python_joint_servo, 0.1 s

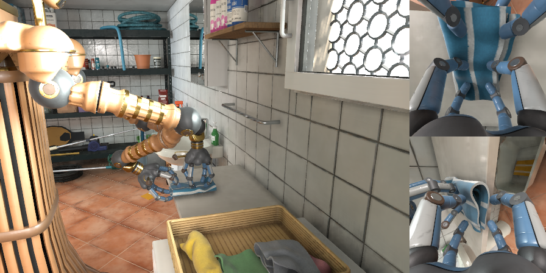R joints 0 75 -134 121 18 -106 8, 494 49 19, 80 -4 -60, -39 72 -57, 80, tips 0 -50 179, 50 0 179, 0 50 179, -49 0 179. L joints 32 56 -88 101 56 -98 20, 621 38 33, 0 0 -100, -70 72 -1, 64, tips 0 42 179, 41 0 179, -1 -42 179, -42 0 178. Torso joints 359. Base. Camera 253 -1242 611, 29 92 -25, 95 -30 -1
right.servo_j([-0.003, 1.316, -2.337, 2.118, 0.318, -1.856, 0.131])
right.gripper.move(0.080)
right.move_thumb(0.000, -0.050, 0.179)
right.move_index(0.050, 0.000, 0.179)
right.move_middle(0.000, 0.050, 0.179)
right.move_ring(-0.049, 0.000, 0.179)
left.servo_j([0.556, 0.969, -1.533, 1.761, 0.975, -1.702, 0.352])
left.gripper.move(0.064)
left.move_thumb(0.000, 0.042, 0.179)
left.move_index(0.041, 0.000, 0.179)
left.move_middle(-0.001, -0.042, 0.179)
left.move_ring(-0.042, 0.000, 0.178)
torso.move(0.359)
base.move(0.000, 0.000, 0.000)

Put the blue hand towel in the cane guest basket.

right.move_index(0.049, 0.000, 0.179)
left.servo_j([0.569, 0.958, -1.543, 1.785, 0.971, -1.712, 0.364])
left.gripper.move(0.065)
left.move_thumb(0.000, 0.043, 0.179)
left.move_index(0.044, 0.001, 0.180)
left.move_middle(0.000, -0.042, 0.179)
left.move_ring(-0.042, 0.000, 0.179)
